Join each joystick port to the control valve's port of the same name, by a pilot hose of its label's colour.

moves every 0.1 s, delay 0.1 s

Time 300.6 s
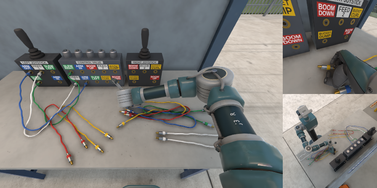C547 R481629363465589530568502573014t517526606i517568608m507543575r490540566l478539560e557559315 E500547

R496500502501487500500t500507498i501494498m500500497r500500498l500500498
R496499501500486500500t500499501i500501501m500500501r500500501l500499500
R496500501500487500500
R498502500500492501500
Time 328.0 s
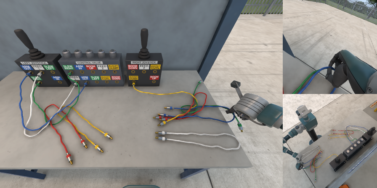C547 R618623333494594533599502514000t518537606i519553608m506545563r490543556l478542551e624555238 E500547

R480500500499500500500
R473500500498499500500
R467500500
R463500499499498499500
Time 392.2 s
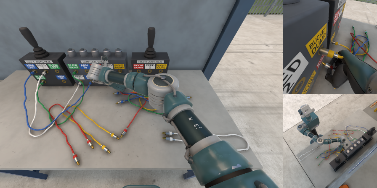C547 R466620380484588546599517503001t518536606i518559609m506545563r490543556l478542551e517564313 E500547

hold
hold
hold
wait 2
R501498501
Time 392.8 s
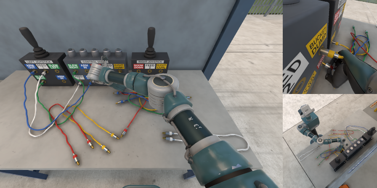C547 R466620380484587546599517503001t519536606i518559609m506545563r490543556l478542551e517564313 E500547

R501497502
R501496503
R501495503
hold
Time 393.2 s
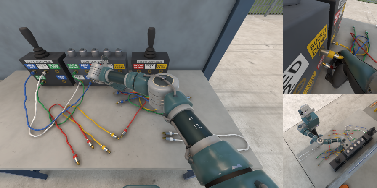C547 R466620381483587546598517503001t518536606i518559609m506545563r490543556l478542551e517564313 E500547

hold
hold
R500496502501500500500
R500495502503501500500
R501495502505502500500
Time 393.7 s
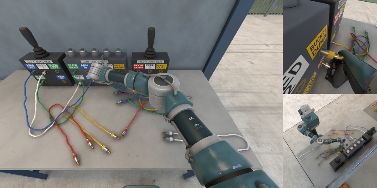C547 R466620381483587546598517503001t518536606i518559609m506545563r490543556l478542551e517564313 E500547

R501494502505502500500
R501494502505501500500t505528478i508470475
R500495502505501500500
R500496502
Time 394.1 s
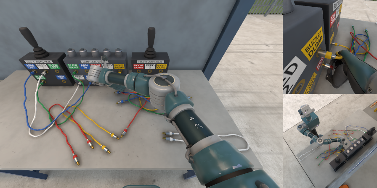C547 R467619381485584552599517501001t517536606i518560609m506545563r490543556l478542551e518564313 E500547

hold
hold
hold
hold
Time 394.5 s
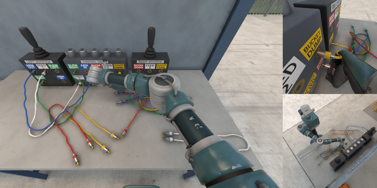C547 R467619381485582555599517501001t517536606i518560609m506545563r490543556l478542551e518564313 E500547

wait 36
R500496501
R500496500500500500500
R500495500499500500500
R499494501
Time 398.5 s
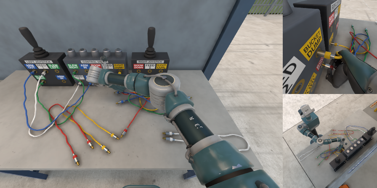C547 R467619381486582555599517501001t517536606i518560609m506545563r490543556l478542551e518564313 E500547

R499494504
R498494507
R498494509
R498495509
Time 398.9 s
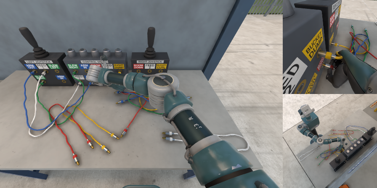C547 R466618382486583554599517500001t516537606i518561609m506545563r490543556l478542551e517564313 E500547

R498495508
R499496505
R500496501
R502496497
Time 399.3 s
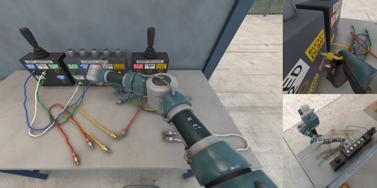C547 R466618383485582555598518500001t516537606i518561610m506545563r490543556l478542551e515564313 E500547

hold
R501496498499500500500
R500496498
hold
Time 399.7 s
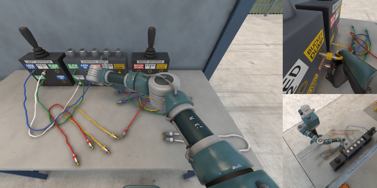C547 R467618381485582555598518500001t517537606i518561610m506545563r490543556l478542551e518563313 E500547

hold
R500498498t505526479
R501500498t504519486i506476483m500499503r500499502l500499501
Rt502504496i502492494m500498507r500499503l500499503
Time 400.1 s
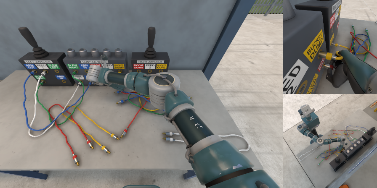C547 R467618381485582555598518500001t517537606i518561610m506545563r490543556l478542551e518563313 E500547

R501499497t501493500i500504498m500500508r500499506l501498508
R500499494t500492500i499506498m500501507r500499505l501498505
R500499491t499491501i499507499m500500505l500499504
R501501490t499496501i499505500r500500502l500500504
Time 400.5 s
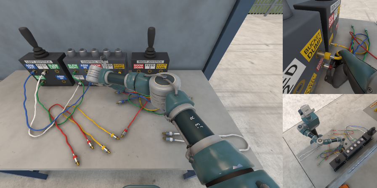C547 R467618380485582555598517500009t518530606i518564607m506544571r490541562l479539557e518563313 E500547

R501501491t500499500m500500502r500500502
R500502494m500500501r500500502l501500502
Rr500500503
R500501498t500501500
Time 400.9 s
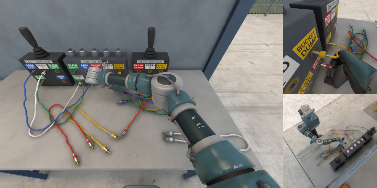C547 R467618377485583554599517500013t517528607i517568607m506544574r490541564l479539560e520563313 E500547

Ri500499500r500500503
Rr500499502
hold
Ri500499500
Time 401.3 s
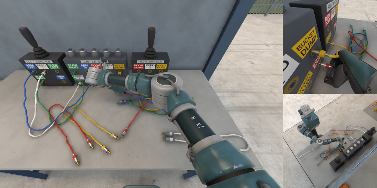C547 R467618377485583554599517500011t517529607i517567607m506544574r490540567l479539560e520564313 E500547

Rt500503500i500496501r500500499
Rt500504500
Ri501495500
Ri501494500
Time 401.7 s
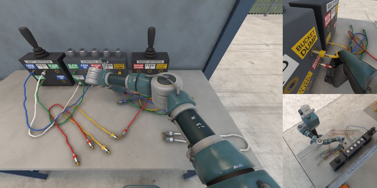C547 R467618377485583554599517500007t517531607i518563608m506543574r490540566l479539560e520564313 E500547

Rt500502500i501494500
Ri500499500
Rt500502500i500500499
Rt500503500
